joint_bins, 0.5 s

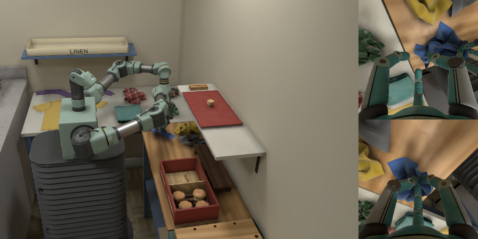R joints 101 -12 -92 69 -117 108 45, 476 160 82, 6 0 -100, -100 -2 -6, 4, tips 0 -6 145, 10 7 146, -9 5 146. L joints 115 53 -108 84 -99 106 -80, 526 331 138, 0 -21 -98, 25 -95 21, 42, tips 0 29 147, 25 -14 146, -25 -14 147. Torso joints 207. Base. Camera 127 -1621 1156, 22 85 -49, 97 -22 4

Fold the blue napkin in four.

151 141 136 154 133 137 107 9 128 128 128 128 128 128 128 128 128 128 128 128 128 128 128 128 76 128 128 128 128 128 128 128 128 128 129 128 128 128
